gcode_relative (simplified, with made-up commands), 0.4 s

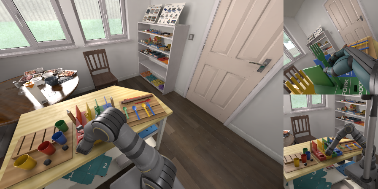R 540 106 127, 99 -9 -14, -7 -99 12, 9, tips 13 28 105, 17 51 106, 4 49 105. Base. Head -33 39. Camera 11 112 661, 65 -43 -63, -55 -83 0

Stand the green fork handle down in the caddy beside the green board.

G91 G1 X0.0 Y0.2 Z-14.7 A0.0 B0.0 C0.0 S0.0
